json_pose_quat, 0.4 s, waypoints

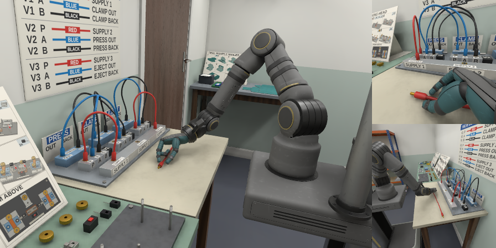R 447 38 12, -1 77 -64, 100 4 3, 7, tips 13 25 105, 13 54 106, 6 36 62. Base. Camera 173 791 402, 25 -92 -31, -96 -29 7
{"arm": {"position": [0.447, 0.038, 0.012], "rotation": [0.295, -0.622, -0.659, -0.303], "gripper": 0.007, "thumb": [0.013, 0.025, 0.105], "index": [0.013, 0.054, 0.106], "middle": [0.006, 0.036, 0.062]}, "base": [0.000, 0.000, 0.000]}

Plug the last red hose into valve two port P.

{"arm": {"position": [0.447, 0.044, 0.006], "gripper": 0.000, "thumb": [0.013, 0.033, 0.105], "index": [0.014, 0.042, 0.106]}}
